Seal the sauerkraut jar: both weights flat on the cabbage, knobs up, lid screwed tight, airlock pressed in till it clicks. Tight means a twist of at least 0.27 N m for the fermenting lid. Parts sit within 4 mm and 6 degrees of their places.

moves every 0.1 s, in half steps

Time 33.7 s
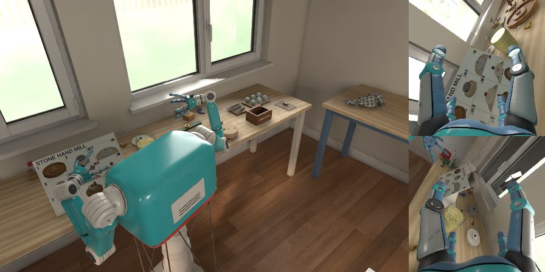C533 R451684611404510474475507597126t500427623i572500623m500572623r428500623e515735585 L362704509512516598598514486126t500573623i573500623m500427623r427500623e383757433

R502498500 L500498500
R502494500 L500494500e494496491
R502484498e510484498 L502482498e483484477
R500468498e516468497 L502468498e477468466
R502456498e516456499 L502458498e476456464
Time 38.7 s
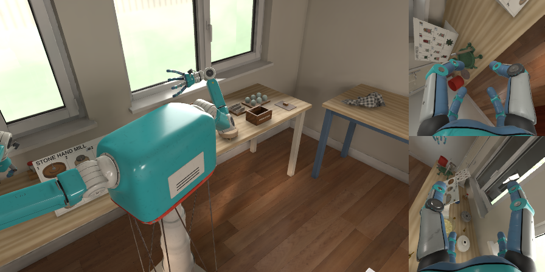C533 R451649611404510474475507597126t500427623i572500623m500572623r428500623e522697583 L300669451451586515576534555062t500538623i537500623m500463623r463500623e341644375

L500498500
hold
B500500497
B500500492
B499500484
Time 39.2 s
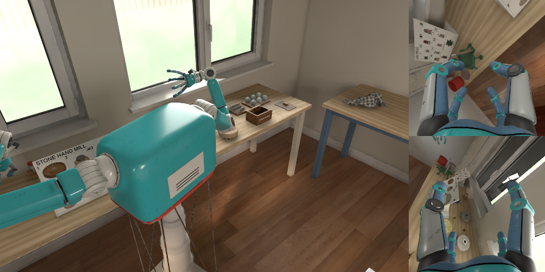C533 R452649612404511475476508597126t500427623i572500623m500572623r428500623e523697583 L300669453451586516577534554062t500538623i537500623m500463623r463500623e340644376

B499500476
L504496499 B499499470
R502498500 B499498466
B499498460
R502498500 B499497454
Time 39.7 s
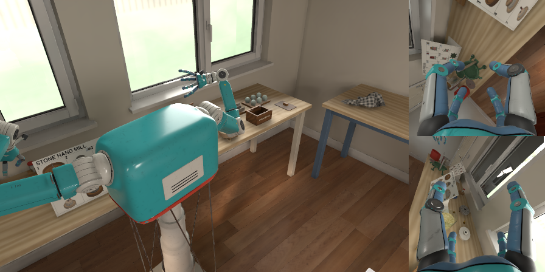C533 R469649610401510487488507599126t500427623i572500623m500572623r428500623e535697574 L299669471453586522583534544062t500538623i537500623m500463623r463500623e330644388

B498496449
B498495444
L500498502 B498494438
L501498504500502500500 B498493433
R502498500 B497491428
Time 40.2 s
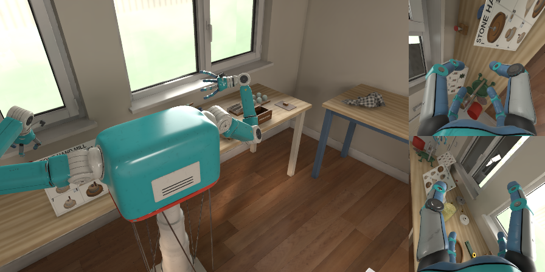C533 R498649601401510509509507599126t500427623i572500623m500572623r428500623e554697554 L302669503459586531591534525062t500538623i537500623m500463623r463500623e316644414

B497489426
B497488423
B497486419
B497485415
B498483411
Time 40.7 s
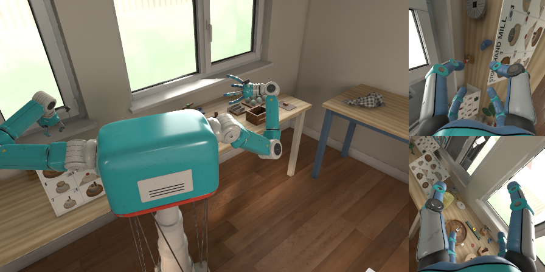C533 R528649585406510532533507594126t500427623i572500623m500572623r428500623e572697522 L314669537468586540594534502062t500538623i537500623m500463623r463500623e305644451

L502496500 B499481409
B500479409
R502498500 B501478408
B502476410
B501474417
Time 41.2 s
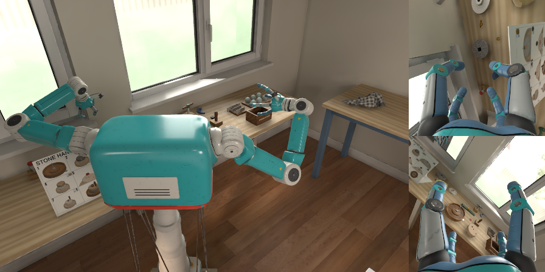C533 R564649549424510564565507576126t500427623i572500623m500572623r428500623e581697480 L346669582485586549588534468062t500538623i537500623m500463623r463500623e306645500

B501472421
B501470422
R500498502 B500468426
B500466430
L500498498 B499464429
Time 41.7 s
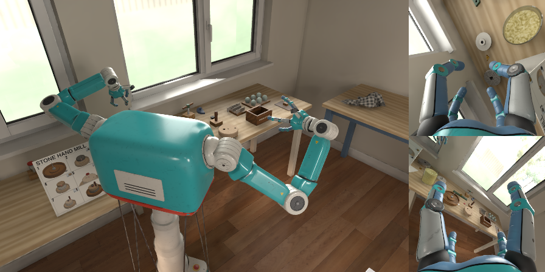C533 R582649513446510584584507553126t500427623i572500623m500572623r428500623e577697442 L384669609500586552575534443062t500538623i537500623m500463623r463500623e321645544

R500498498 B499462434
B499461439
B499459439
B498457447
L500498500 B498456456
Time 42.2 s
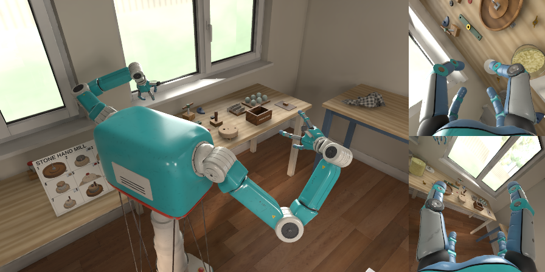C533 R588649484467510594594508532126t500427623i572500623m500572623r428500623e566697413 L418669623512586550560534427062t500538623i537500623m500463623r463500623e343645576

L496498499 B498454456
B497453460
R502498502 B497451472
B497450472
B496449474
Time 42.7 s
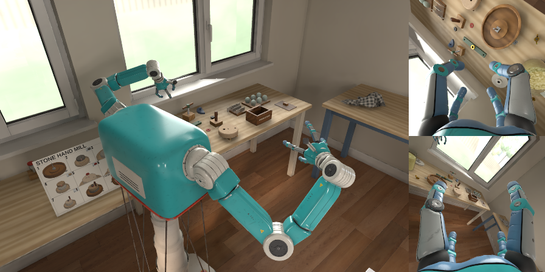C533 R588649463483510598598507516126t500427623i572500623m500572623r428500623e555697396 L442669628520586548547534419062t500538623i537500623m500463623r463500623e362644594

L500498500 B496448487
B496447487
R498498498 B496447490
hold
L497496496500498500500 B499446501
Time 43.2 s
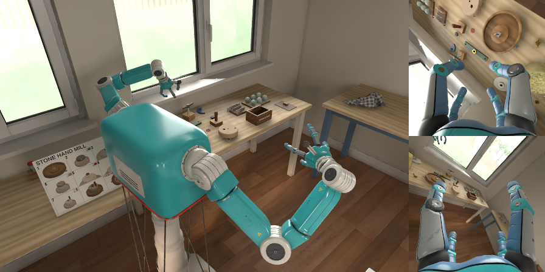C533 R588649459486510599599507513126t500427623i572500623m500572623r428500623e552697393 L448669629521586547544534417062t500538623i537500623m500463623r463500623e367644598

B505446502
B512446514
R506500507 B519447522
B526448525
L498498502 B533449527
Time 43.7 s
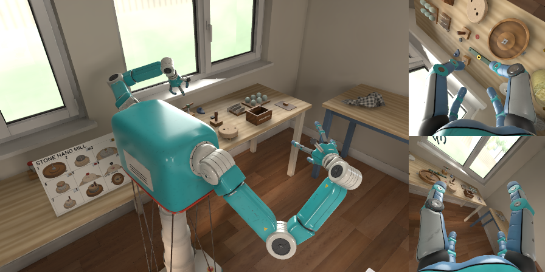C533 R598649465489510599599507510126t500427623i572500623m500572623r428500623e558697397 L461669637522586546543534416062t500538623i537500623m500463623r463500623e379644608

R500498500 B539450530
B544451533
B550452536
B555454537
L498498498 B559456538
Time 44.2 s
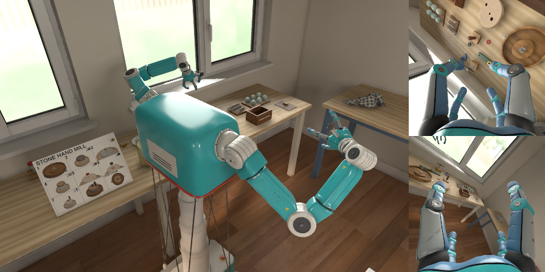C533 R619649487487510599599507512126t500427623i572500623m500572623r428500623e579697417 L479669657521586547544534417062t500538623i537500623m500463623r463500623e397644625

R500498500 B563458538
B565460539
B566462539
B568464539
B568466539
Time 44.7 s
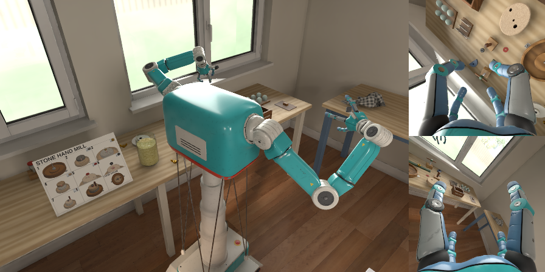C533 R647649519483510598598507516126t500427623i572500623m500572623r428500623e609697447 L501669683520586548547534419062t500538623i537500623m500463623r463500623e419644648

B568468539
B567470539
B565472539
B562474538
B559475537
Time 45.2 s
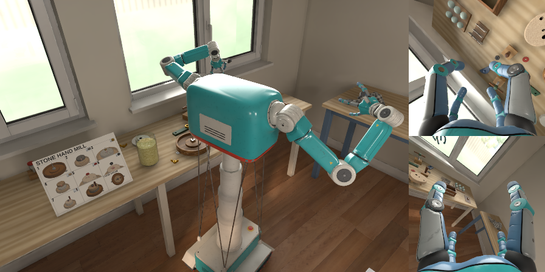C533 R673649550480510597598508519126t500427623i572500623m500572623r428500623e638697478 L521669710518586548550534421062t500538623i537500623m500463623r463500623e441644671

B555477537
B551478537
R495496497 L495496497 B546480536
B539481534
B533482533
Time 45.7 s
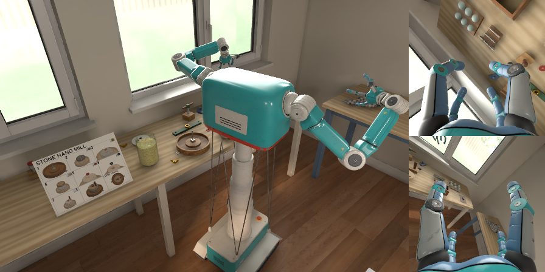C533 R690649574477511597597508522126t500427623i572500623m500572623r428500623e658697501 L535669729517586548552534422062t500538623i537500623m500463623r463500623e456644689

B528483532
B520483532
B512483531
B506484529
hold
